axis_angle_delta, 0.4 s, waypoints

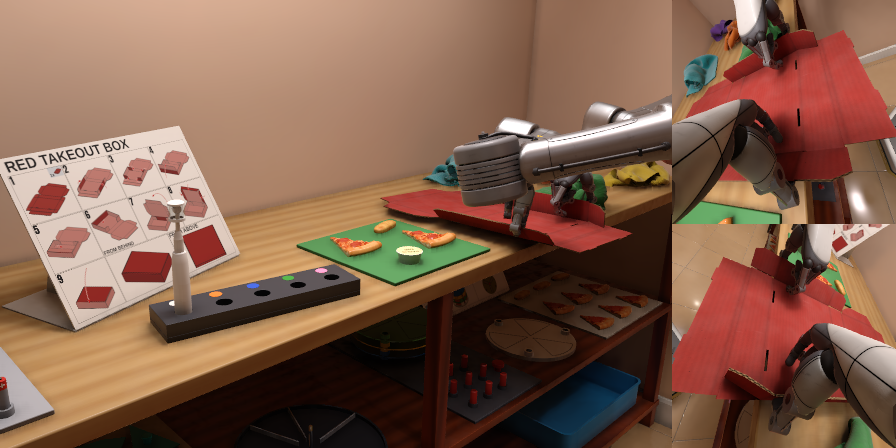R 538 -123 912, -8 -17 -98, 39 90 -18, 33, tips 14 15 123, 17 82 124, 7 47 80, -11 44 71. L 536 119 910, -8 16 -98, -43 88 18, 30, tips 14 -17 122, 16 -81 124, 7 -47 81, -11 -43 71. Base. Camera -224 1346 1360, 71 -64 -30, -67 -74 0

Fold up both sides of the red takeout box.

right position: 2.3 2.6 0.0; rotation: 0.91 -0.42 -0.01 8.1; gripper: 2.2; thumb: 0.1 0.4 0.0; index: 0.0 -0.1 -0.1; middle: 0.0 0.0 -0.1; ring: 0.0 0.0 0.0
left position: 2.6 -3.0 0.5; rotation: -0.89 -0.46 -0.01 9.2; gripper: 2.1; thumb: 0.1 -0.2 0.0; index: 0.1 0.2 0.0; middle: 0.0 0.0 0.0; ring: 0.0 0.0 0.0
base: 0.0 0.0 0.0
